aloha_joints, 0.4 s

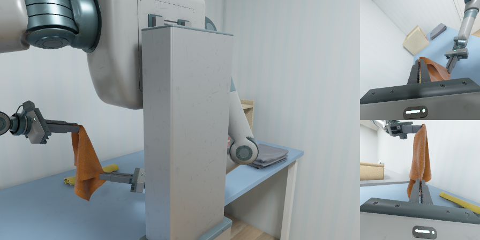R joints -23 18 -30 93 -23 37 -156, 350 -6 126, 66 74 14, 75 -66 0, 5. L joints 71 62 -120 130 52 12 144, 392 75 329, 16 -95 -25, -84 0 -54, 5. Torso joints 942. Base. Camera -522 437 563, 69 -69 -22, -71 -71 1
[1.231, 1.080, -2.089, 2.271, 0.906, 0.215, 2.507, 0.04, -0.400, 0.308, -0.522, 1.623, -0.404, 0.644, -2.724, 0.04, 0.942, 0.000, 0.000, 0.000]

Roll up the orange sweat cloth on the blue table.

[1.239, 1.080, -2.098, 2.270, 0.903, 0.220, 2.515, 0.04, -0.388, 0.372, -0.552, 1.680, -0.415, 0.574, -2.669, 0.04, 0.942, 0.000, 0.000, 0.000]
